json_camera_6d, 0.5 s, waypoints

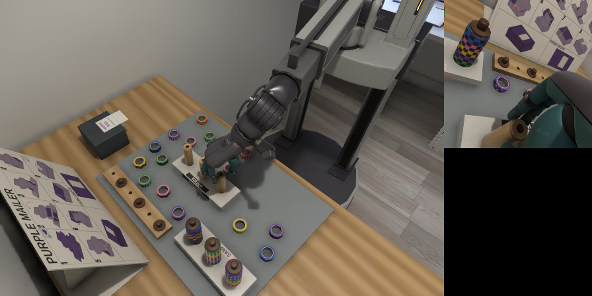R -2 76 841, 2 62 78, -97 20 -14, 26, tips 15 27 122, 24 68 123, 6 68 123, -8 29 70, -17 30 61. Base. Camera 805, -1 -64 -77
{"arm": {"position": [-0.002, 0.076, 0.841], "rotation": [0.242, 0.755, -0.609, -0.970, 0.202, -0.136], "gripper": 0.026, "thumb": [0.015, 0.027, 0.122], "index": [0.024, 0.068, 0.123], "middle": [0.006, 0.068, 0.123], "ring": [-0.008, 0.029, 0.070], "little": [-0.017, 0.030, 0.061]}, "base": [0.000, 0.000, 0.000]}

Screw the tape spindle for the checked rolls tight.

{"arm": {"position": [-0.002, 0.075, 0.842], "rotation": [0.984, 0.125, -0.126, -0.176, 0.763, -0.622], "gripper": 0.026, "thumb": [0.014, 0.027, 0.122], "index": [0.023, 0.069, 0.123], "middle": [0.006, 0.069, 0.123], "ring": [-0.009, 0.031, 0.076], "little": [-0.018, 0.033, 0.071]}, "base": [0.000, 0.000, 0.000]}
